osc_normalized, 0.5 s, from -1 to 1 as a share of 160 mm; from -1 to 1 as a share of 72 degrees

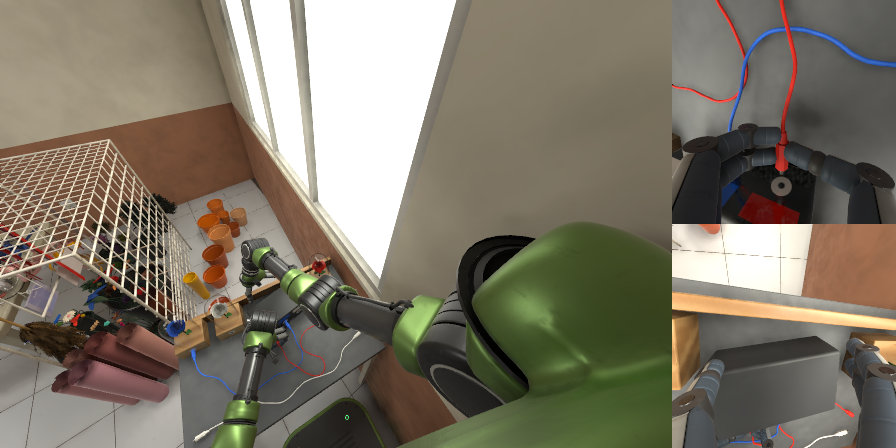R 642 -15 914, 2 -21 -98, 21 -96 21, 126, tips 0 -75 145, 12 74 146, -12 74 146. L 447 15 826, 8 -33 -94, -14 93 -34, 3, tips 0 9 123, 12 -10 130, -12 -12 130. Base. Camera 104 -40 1761, 60 -35 -72, -50 -87 0

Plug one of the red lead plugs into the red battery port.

[-0.039, -0.010, -0.062, -0.002, 0.000, -0.005, -1.00, 0.000, 0.000, 0.000, 0.000, 0.000, 0.000, 0.000, 0.000, 0.000, 0.089, 0.022, -0.003, 0.000, 0.000, 0.000, 1.00, 0.000, 0.000, 0.000, 0.000, 0.000, 0.000, 0.000, 0.000, 0.000, 0.000, 0.000, 0.000]
